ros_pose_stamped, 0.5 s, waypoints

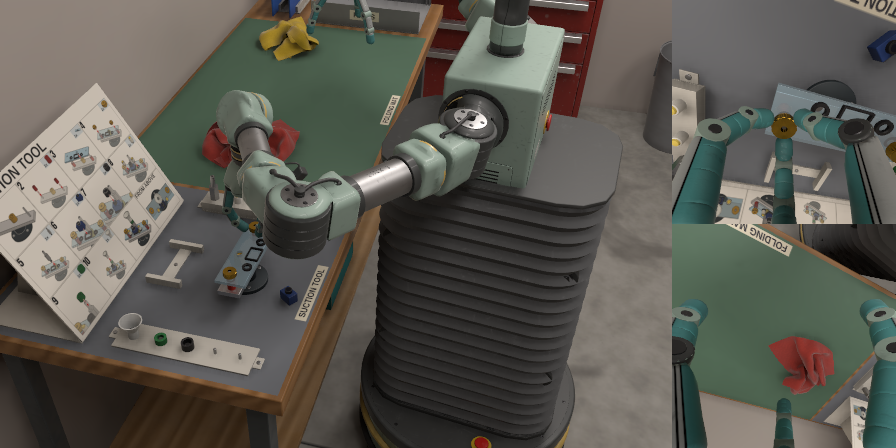R 410 -191 1058, 0 0 -100, 0 100 0, 142, tips 0 -82 147, 71 41 147, -71 41 147. L 396 335 883, 0 0 -100, -78 62 1, 22, tips 0 19 147, 17 -10 147, -17 -10 147. Base. Camera -156 1327 1784, 28 -73 -63, -93 -36 0
right_pose: {position: {x: 0.4097, y: -0.1910, z: 1.0585}, orientation: {x: 0.000, y: -1.000, z: 0.000, w: 0.001}}
right_gripper: {position: 0.1421}
right_thumb: {thumb_x: 0.0000, thumb_y: -0.0818, thumb_z: 0.1467}
right_index: {index_x: 0.0707, index_y: 0.0408, index_z: 0.1467}
right_middle: {middle_x: -0.0707, middle_y: 0.0408, middle_z: 0.1467}
left_pose: {position: {x: 0.3958, y: 0.3352, z: 0.8826}, orientation: {x: 0.434, y: -0.901, z: -0.002, w: 0.001}}
left_gripper: {position: 0.0225}
left_thumb: {thumb_x: 0.0000, thumb_y: 0.0190, thumb_z: 0.1472}
left_index: {index_x: 0.0170, index_y: -0.0096, index_z: 0.1467}
left_middle: {middle_x: -0.0166, middle_y: -0.0095, middle_z: 0.1469}
base: {forward: 0.0000, left: 0.0000, turn_left: 0.000}

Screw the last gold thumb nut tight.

right_pose: {position: {x: 0.4098, y: -0.1913, z: 1.0584}, orientation: {x: 0.000, y: -1.000, z: 0.000, w: 0.002}}
left_pose: {position: {x: 0.3960, y: 0.3353, z: 0.8818}, orientation: {x: -0.182, y: -0.983, z: -0.002, w: 0.001}}
left_gripper: {position: 0.0037}
left_thumb: {thumb_x: 0.0000, thumb_y: 0.0044, thumb_z: 0.1397}
left_index: {index_x: 0.0002, index_y: 0.0006, index_z: 0.1367}
left_middle: {middle_x: -0.0001, middle_y: -0.0004, middle_z: 0.1368}
base: {forward: -0.0001, left: 0.0002, turn_left: 0.000}
